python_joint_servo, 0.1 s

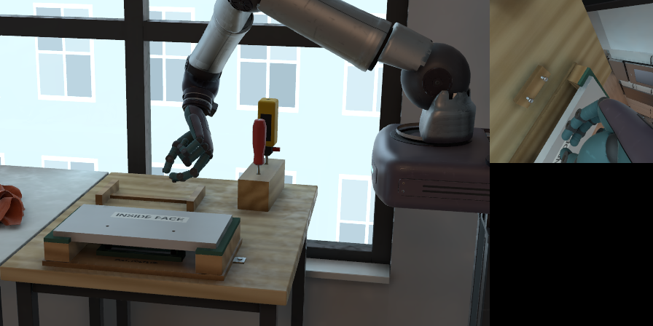R joints 0 65 -48 82 -108 -91 -62, 559 -125 127, 62 45 -65, -78 43 -45, 8, tips 15 36 123, 23 60 124, 6 60 124, -10 41 65, -21 39 59. Torso joints 749. Base. Camera 156 1413 596, 16 -95 -27, -99 -17 2
arm.servo_j([-0.005, 1.130, -0.834, 1.438, -1.891, -1.581, -1.078])
arm.gripper.move(0.008)
arm.move_thumb(0.015, 0.036, 0.123)
arm.move_index(0.023, 0.060, 0.124)
arm.move_middle(0.006, 0.060, 0.124)
arm.move_ring(-0.010, 0.041, 0.065)
arm.move_little(-0.021, 0.039, 0.059)
torso.move(0.749)
base.move(0.000, 0.000, 0.000)

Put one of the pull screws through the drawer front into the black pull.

arm.servo_j([-0.023, 1.145, -0.865, 1.426, -1.872, -1.599, -0.703])
arm.gripper.move(0.015)
arm.move_thumb(0.015, 0.031, 0.124)
arm.move_index(0.024, 0.062, 0.125)
arm.move_middle(0.006, 0.062, 0.125)
arm.move_ring(-0.010, 0.041, 0.066)
arm.move_little(-0.021, 0.039, 0.060)
